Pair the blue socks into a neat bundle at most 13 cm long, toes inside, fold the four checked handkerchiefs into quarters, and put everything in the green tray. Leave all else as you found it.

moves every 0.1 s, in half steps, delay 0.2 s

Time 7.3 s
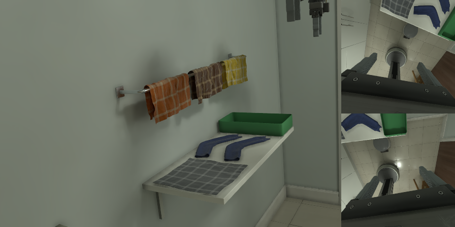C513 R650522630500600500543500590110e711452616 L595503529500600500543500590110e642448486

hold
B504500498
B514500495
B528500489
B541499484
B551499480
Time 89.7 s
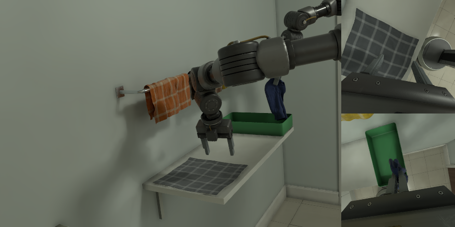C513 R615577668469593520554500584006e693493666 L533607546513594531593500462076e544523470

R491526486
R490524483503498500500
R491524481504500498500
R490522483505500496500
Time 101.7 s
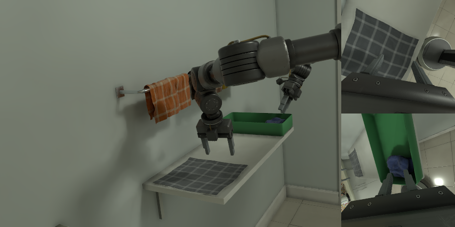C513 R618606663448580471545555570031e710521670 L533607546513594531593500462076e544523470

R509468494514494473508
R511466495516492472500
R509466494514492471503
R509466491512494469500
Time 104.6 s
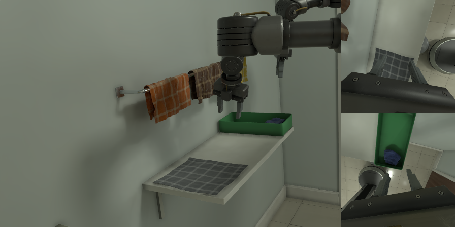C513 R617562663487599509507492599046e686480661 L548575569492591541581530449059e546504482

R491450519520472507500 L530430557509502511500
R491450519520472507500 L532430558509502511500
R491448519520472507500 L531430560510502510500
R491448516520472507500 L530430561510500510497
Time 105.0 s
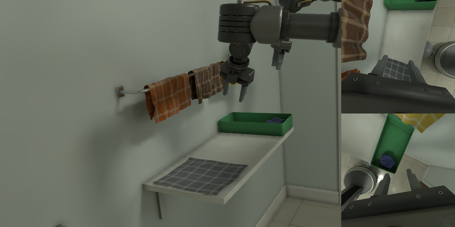C513 R615553667478596519488478597046e690475659 L554562580486587547577540450055e549496491

R491450516520472507500 L530434561510500510500
R488450516520472507500 L531434562512502511500
R489454519519472509500e525484496 L530440561511502513500
R487458518520472510500 L527442564509502511496
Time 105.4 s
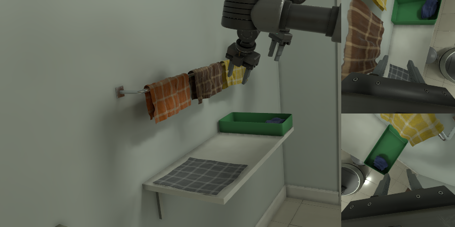C513 R613542671469591526470464589046e695472659 L560548593480582553573548452052e554489501

R485464517521472508500 L527450564510502510500
R484468515520472507500 L527456564510502510500
R480474517520472507500 L526466563510500510500
R477482518520472507500 L525474565509500511500e538484550
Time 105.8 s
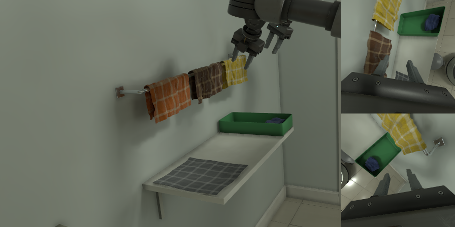C513 R610534674458585531456451575046e700470659 L566537606475577559569557455048e561483511

R475490521520476507500 L519484569509500511500e538490550
R471494523518480506500 L511492573507500510500e538500550
R461498526519482504500 L498494580507500508500e540508554
R452500529519482504500 L485496585505500506500e545512557
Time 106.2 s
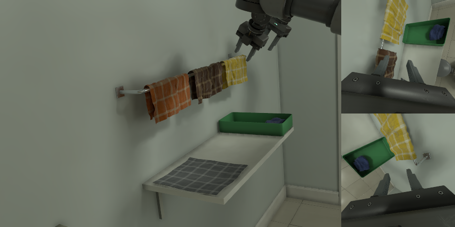C513 R606531678448578534446439558046e702472660 L571532620469571564564565459048e569481522

R450502531518486503500 L477496582505500506500
R456502530513488502500 L476498574505500506500
R467500521510492503500 L483498554504500505500
R478500514508494503500 L487500535
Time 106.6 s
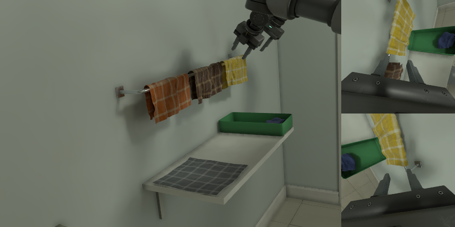C513 R596531684443573537441432544046e697474660 L568531637466567566561569461048e579484533

L493498517
R497498500 L496498505502500501500
hold
hold
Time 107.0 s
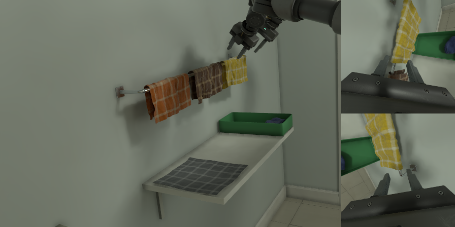C513 R592531687440571538441429538046e695475660 L565531644465566567559570461048e582485537

hold
R497502500 L497502500
R493506500 L492506501
R486510499 L486510502
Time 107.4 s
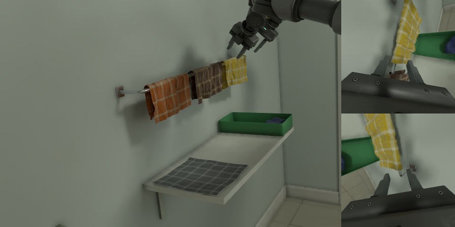C513 R592531687440571538441429539046e695475660 L565531644465565567559571462048e582485537

R482512501 L482514504
R480514503 L480516507
R479516505501500498500 L480518510500500500497
R481518506 L482516511
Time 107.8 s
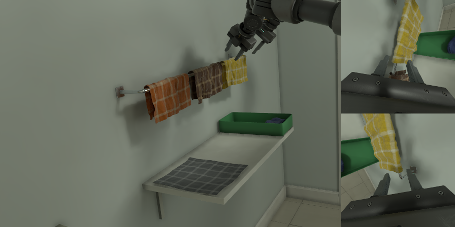C513 R589534688440571538441429539046e691476660 L562534645465566567559571462048e582488537

R482518507 L483518510
R483518510e482504497 L485518511
R483518510 L487518515
R483518510 L489518519
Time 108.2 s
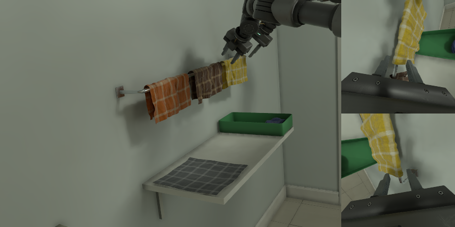C513 R585537689441571538440430538046e687478660 L558537647465566567559571462045e583491539

R486518509 L490518520
R487516508 L493516520
R490514507 L495514516
R492510504 L497510510
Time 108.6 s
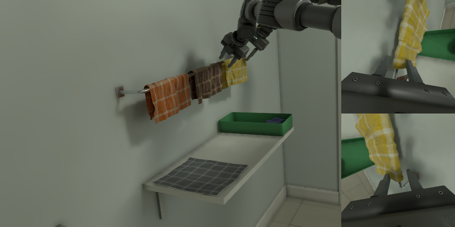C513 R582541691441571538440430538046e684479660 L556541651465566567559571462045e586494542

R493506502 L498506506
L498502503
R498500499
L500500500
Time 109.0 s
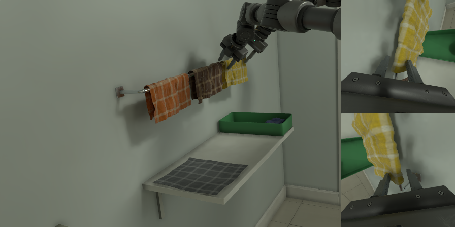C513 R580543692441571538440429538046e682481660 L556543653465566567559571462045e590497546

hold
hold
R501500498500498500497 L500500497501500498497
R501500498500498500496
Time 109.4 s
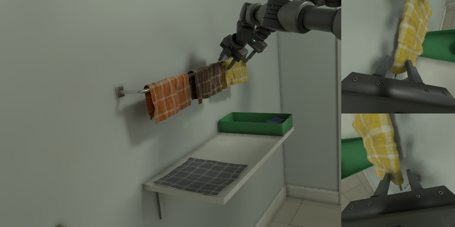C513 R580543692441571539440429538046e682481660 L556543654465565567559571462045e590497546

R501500498500500500500 L501500498500500500497
R500500500500500500497
L502500501500502500497
R500498500500500500497
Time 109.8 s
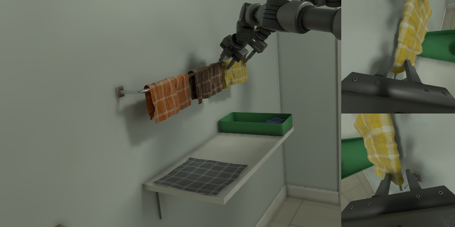C513 R581543692441571538440429538039e682481660 L556543653465565567559571462039e589497546

L498500499500500500497
R498498499500500500497
L501498498500500500497
R501500498500500500497
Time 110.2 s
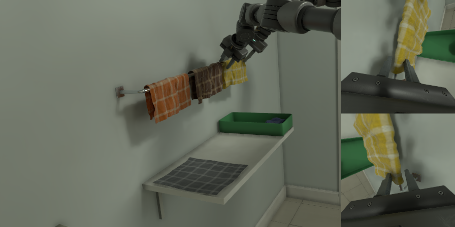C513 R580543692441571538440429538033e682481660 L556543653465565567559571462033e589497546

hold
hold
L498500499
R500500500500500500497 L498500499500500500497
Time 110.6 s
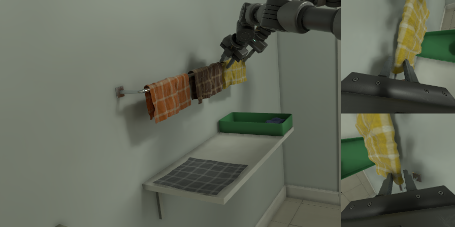C513 R581543692441571538440430538030e682481660 L556543653466565567559571462030e589497545

hold
R500500500500500500497 L500500500500500500497
hold
R501498498500500500497 L501500498500500500497
